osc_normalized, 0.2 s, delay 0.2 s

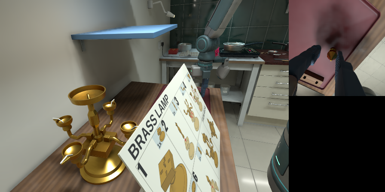R 480 -215 47, 0 0 -100, -86 -51 0, 46. Base. Camera 300 524 412, 53 -72 -45, -82 -57 -5

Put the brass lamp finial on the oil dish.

[0.000, 0.000, 0.000, 0.000, 0.000, 0.000, 0.87, 0.000, 0.000, 0.000]
